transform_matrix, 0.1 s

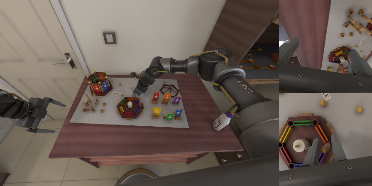R 625 -50 88, 23 40 -89, 87 -50 0, 25. L 430 333 204, 22 -34 -92, 90 -29 32, 110. Base. Camera 127 -11 662, 65 -10 -75, -15 -99 0
right matrix: 0.447 0.865 0.227 0.625 0.769 -0.501 0.397 -0.050 0.458 -0.002 -0.889 0.088; gripper: 0.025
left matrix: 0.376 0.901 0.217 0.430 0.895 -0.292 -0.338 0.333 -0.241 0.321 -0.916 0.204; gripper: 0.110
base: 0.000 0.000 0.000

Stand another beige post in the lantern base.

right matrix: 0.446 0.865 0.228 0.625 0.769 -0.501 0.397 -0.051 0.457 -0.002 -0.889 0.099; gripper: 0.026
left matrix: 0.288 0.934 0.210 0.457 0.936 -0.230 -0.265 0.324 -0.200 0.273 -0.941 0.194; gripper: 0.070
